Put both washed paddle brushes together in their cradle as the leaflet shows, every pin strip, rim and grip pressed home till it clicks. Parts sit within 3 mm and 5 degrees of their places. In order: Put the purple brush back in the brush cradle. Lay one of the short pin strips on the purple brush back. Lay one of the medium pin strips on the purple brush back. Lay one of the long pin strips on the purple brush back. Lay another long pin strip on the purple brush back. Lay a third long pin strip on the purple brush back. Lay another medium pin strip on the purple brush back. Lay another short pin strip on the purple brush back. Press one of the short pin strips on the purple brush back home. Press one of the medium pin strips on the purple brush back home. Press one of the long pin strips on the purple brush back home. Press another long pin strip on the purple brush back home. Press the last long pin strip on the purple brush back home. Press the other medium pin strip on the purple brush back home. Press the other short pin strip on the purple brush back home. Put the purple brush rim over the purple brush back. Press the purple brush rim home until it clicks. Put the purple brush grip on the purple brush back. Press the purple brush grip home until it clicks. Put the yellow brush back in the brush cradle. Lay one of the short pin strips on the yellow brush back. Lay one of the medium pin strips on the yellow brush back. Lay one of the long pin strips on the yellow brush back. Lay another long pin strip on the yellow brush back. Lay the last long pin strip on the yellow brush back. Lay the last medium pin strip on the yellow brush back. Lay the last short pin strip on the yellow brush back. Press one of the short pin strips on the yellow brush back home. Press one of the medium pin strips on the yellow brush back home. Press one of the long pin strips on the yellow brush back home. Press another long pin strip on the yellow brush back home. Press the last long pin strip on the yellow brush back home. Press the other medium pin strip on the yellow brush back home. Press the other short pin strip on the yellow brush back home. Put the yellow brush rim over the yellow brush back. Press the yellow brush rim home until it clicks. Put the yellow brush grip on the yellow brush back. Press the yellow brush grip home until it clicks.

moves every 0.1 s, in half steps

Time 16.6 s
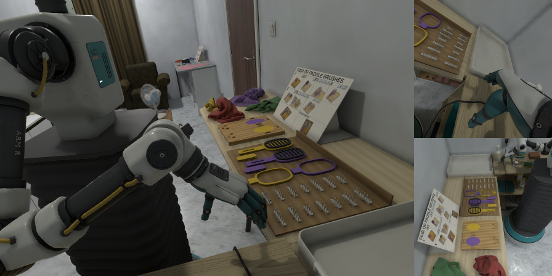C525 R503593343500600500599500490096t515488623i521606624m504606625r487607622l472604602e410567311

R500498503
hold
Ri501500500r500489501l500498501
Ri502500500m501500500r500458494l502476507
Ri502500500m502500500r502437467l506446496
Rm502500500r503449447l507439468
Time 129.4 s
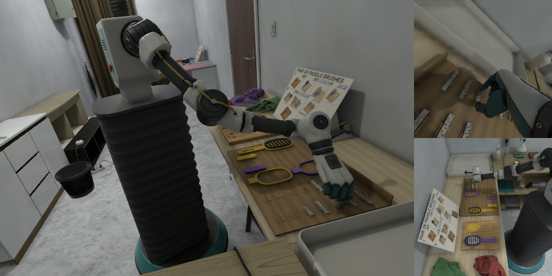C525 R580625382500600500519500402016t515525624i516569625m506543569r490540561l479540555e497558425

Rm500500497r500500497l500500498
R497492500
R497480500m500500497r500501498l500500498
R496464502500498500500
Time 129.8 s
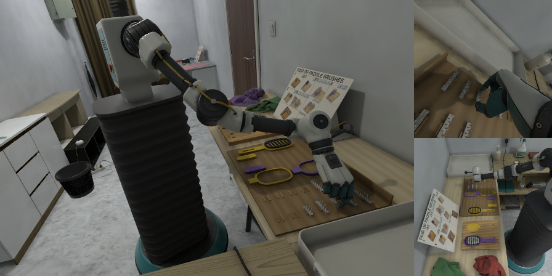C525 R580625382500600500518500402016t515525624i516569625m506543566r491540559l479540553e496558424

R497442508500496500500
R495428521500490500500m500501498r499501499l500501499
R493430551500474500500
R489446581500458500500
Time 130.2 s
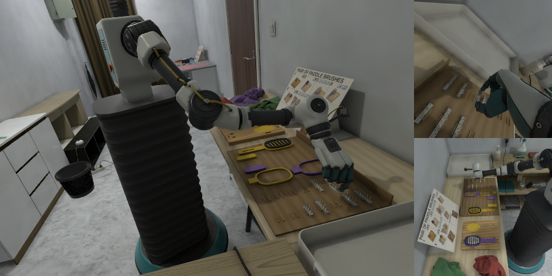C525 R579612387501600499527499404016t515525624i516569625m506544563r490541557l479541551e490556414

R487464608502444501500t502514497r500501499l500501499
R486480630502434501500
R486490642502428501500
R485496646502424501500
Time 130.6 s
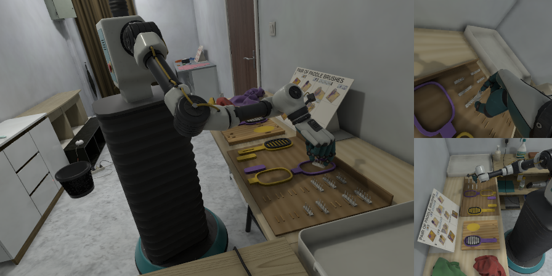C525 R576607411500600499566499425016t516525624i516569625m506545563r490542556l478542551e481558409

R486498644502424501500
R486500647500424500500
R488498646501426498500
R486498647503424500500
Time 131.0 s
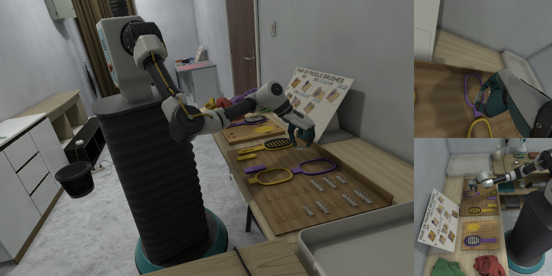C525 R573608441500600499595500469016t516525624i516569625m506545563r490542556l478542551e475567417

R488498646502424501500
R488496646500424500500
R486496647501424498500
R486498644503424500500
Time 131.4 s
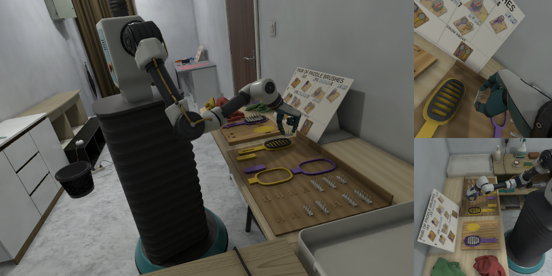C525 R571607466500600499599500515016t516525624i516569625m506545563r490542556l478542551e474576434

R486498644502426501500
R486498644500426500500
R486496644500424500500
R486498644500424500500
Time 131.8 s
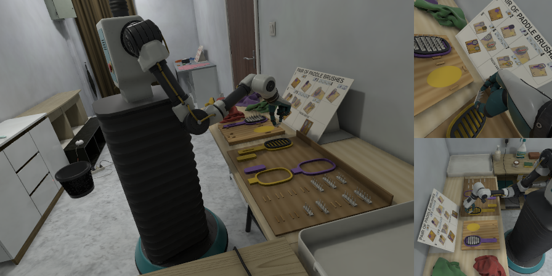C525 R567608500500600499573500568016t516525624i516569625m506545563r490542556l478542551e479579456

R486496644502424501500
R486496644502424501500
R487496640501426498500
R485500636501428498500
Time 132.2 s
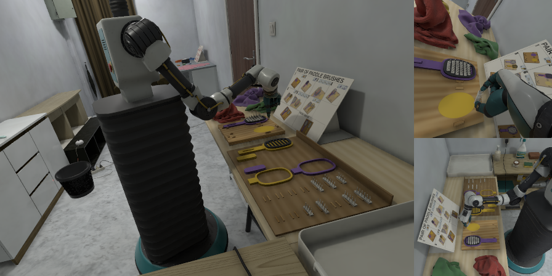C525 R565608529500600500528500596016t516525624i516569625m506545563r490542556l478542551e487572479

R485504622501436498500
R488508600500448500500
R490518574500462500500
R492526546501476498500
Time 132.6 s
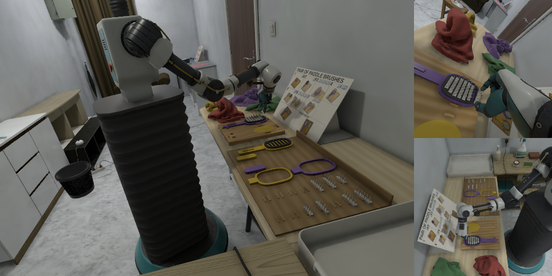C525 R563610549500600499492501600016t516525624i516569625m506545563r490542556l478542551e496559496

R494526523501488498500
R497518508
R499508502
hold
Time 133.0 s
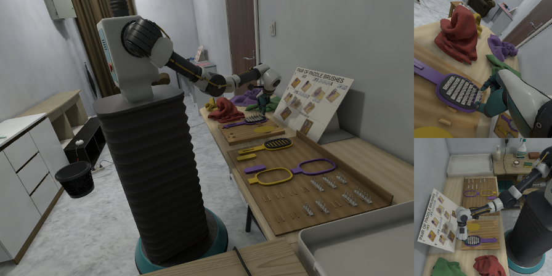C525 R562615553500600500484500599016t516525624i516569625m506545563r490542556l478542551e498556498

hold
R497498500
R497502500501498498500
R496506499503496500500
